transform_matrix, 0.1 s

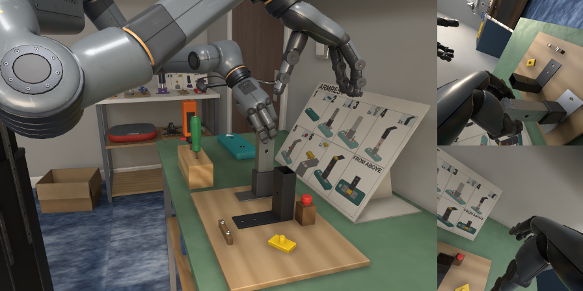R 588 -147 323, 0 0 -100, 100 0 0, 96, tips 17 -13 122, 29 106 124, 6 107 125, -18 107 121. L 543 67 179, 41 10 -91, -24 97 0, 37, tips 17 -20 124, 26 -73 125, 6 -73 124, -13 -40 67. Camera 405 -678 400, 4 95 -32, 100 -4 -1
right matrix: 0.001 1.000 -0.001 0.588 1.000 -0.001 0.000 -0.147 0.000 -0.001 -1.000 0.323; gripper: 0.096; thumb: 0.017 -0.013 0.122; index: 0.029 0.106 0.124; middle: 0.006 0.107 0.125; ring: -0.018 0.107 0.121
left matrix: -0.879 -0.243 0.411 0.543 -0.222 0.970 0.099 0.067 -0.422 -0.004 -0.906 0.179; gripper: 0.037; thumb: 0.017 -0.020 0.124; index: 0.026 -0.073 0.125; middle: 0.006 -0.073 0.124; ring: -0.013 -0.040 0.067

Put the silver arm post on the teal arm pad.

left matrix: -0.878 -0.243 0.413 0.544 -0.222 0.970 0.098 0.068 -0.424 -0.005 -0.905 0.177; gripper: 0.028; thumb: 0.017 -0.025 0.123; index: 0.026 -0.068 0.125; middle: 0.006 -0.068 0.124
